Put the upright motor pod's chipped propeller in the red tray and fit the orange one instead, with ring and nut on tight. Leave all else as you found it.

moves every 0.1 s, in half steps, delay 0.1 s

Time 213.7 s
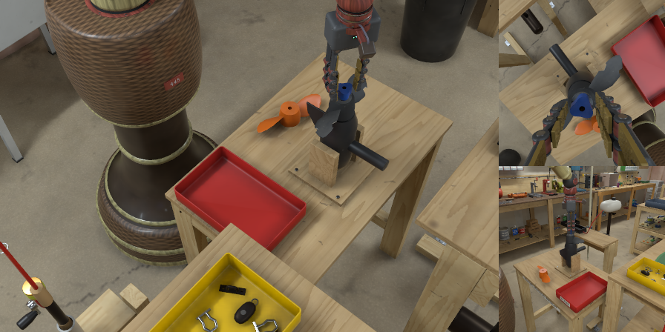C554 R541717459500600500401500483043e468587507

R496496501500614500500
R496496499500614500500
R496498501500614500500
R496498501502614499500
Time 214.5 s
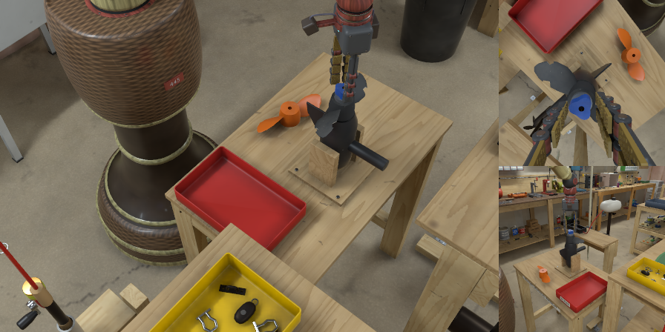C554 R541717459500600500493500600043e468587507

R498496501500614500500
R498496501502614499500
R496496501501614497500
R496496499500614500500
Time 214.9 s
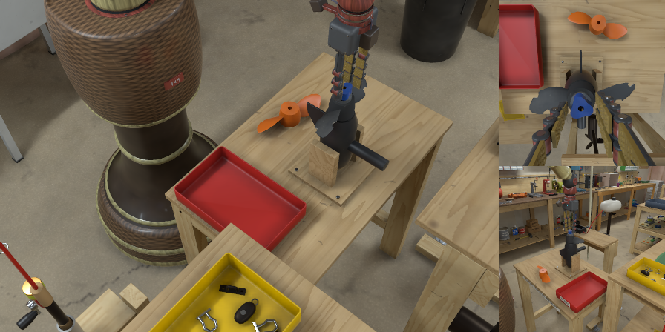C554 R541717459500600500570500572043e468587507

R496496499500614500500
R498496501500614500500
R498496501502614499500
R496496501501614497500
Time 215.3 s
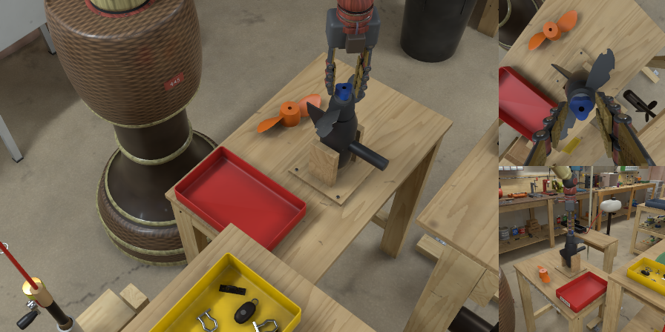C554 R541716459500600500600500496043e468587507

R496498499499614498500
R496496499500614500500
R498496501500614500500
R498496501500614500500
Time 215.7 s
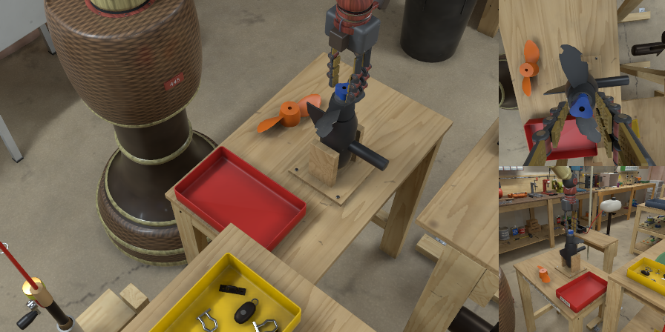C554 R541716459500600500564500423043e468587507

R498496501502614499500
R496496501501614497500
R496498501500606500500
R496496501500568500500
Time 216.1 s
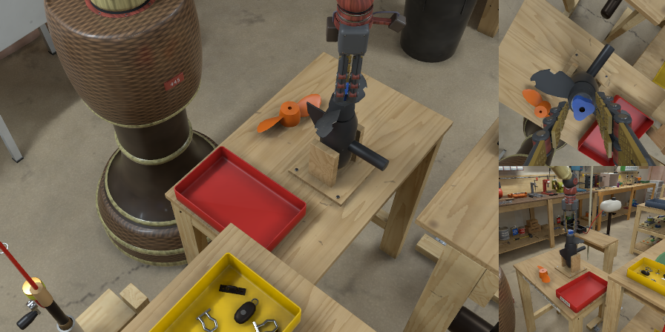C554 R541717459500600500486500401043e468588507

R497496499500526500500
hold
R496496499500500500460
R496496501499500498460
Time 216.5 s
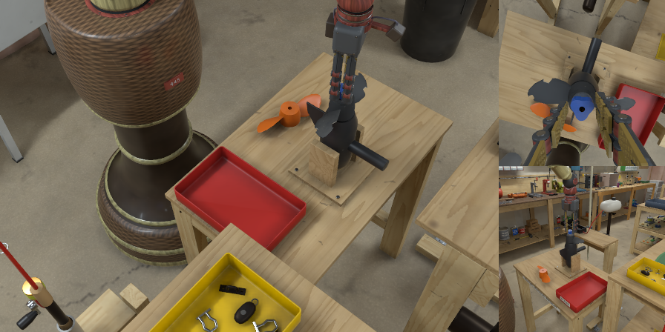C554 R541717459500600500466500406043e468588507

R498496501499500498460
hold
hold
R496496501500498500462
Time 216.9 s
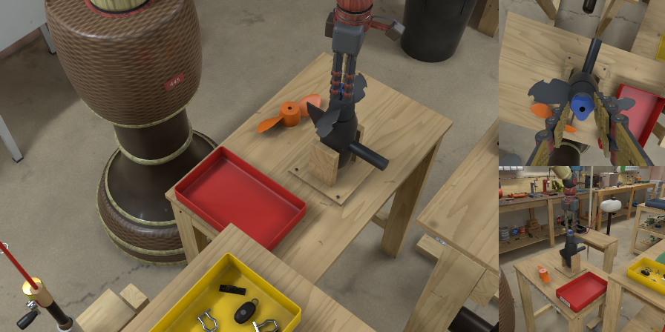C554 R541716459500600500466500406034e468588507

R496496501
R496496501500500500500
hold
hold
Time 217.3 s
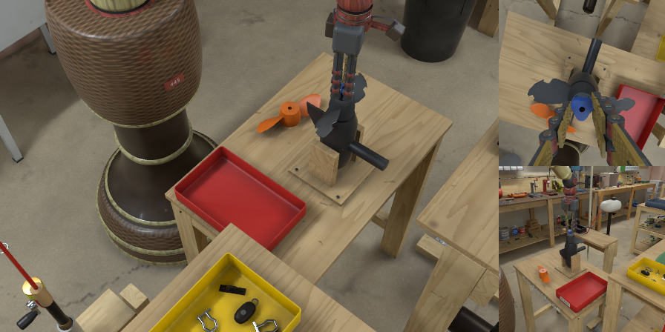C554 R541716459500600500467500406031e468587507

hold
hold
R496496501500454500500
R496496501500408500500
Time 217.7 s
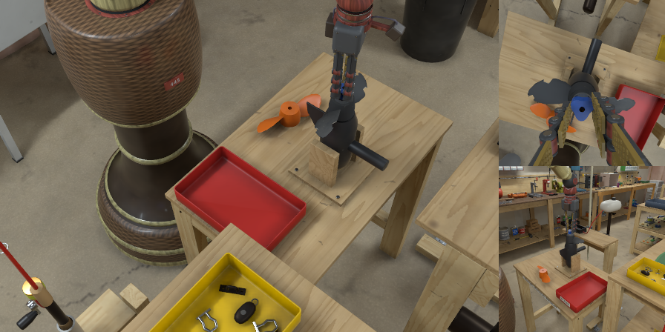C554 R541716459500600500470500405031e468587507

R496496501498388501500
R496496501498386501500
R496496501498386501500
R496496499498386501500
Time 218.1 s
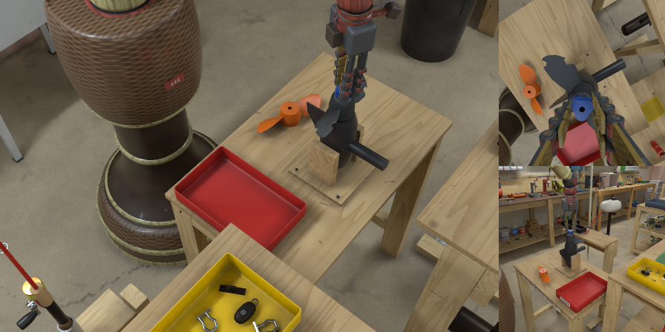C554 R541716459500600500548500413031e468588507

R497496499498386501500
R497496499498384501500
R497496499499384498500
R497496499499386498500
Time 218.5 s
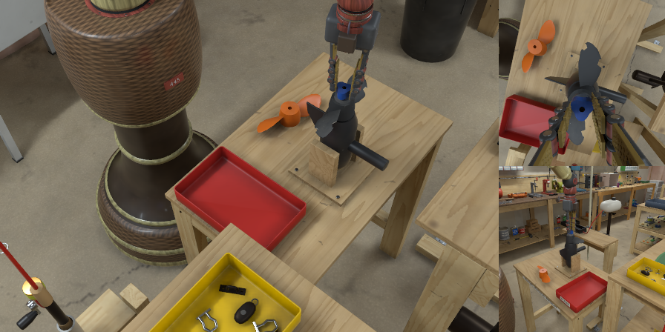C554 R541716459499600500598500478031e468588507

R497496499500386500500
R498496501497386499500
R500496500499386498500
R500496500500386500500
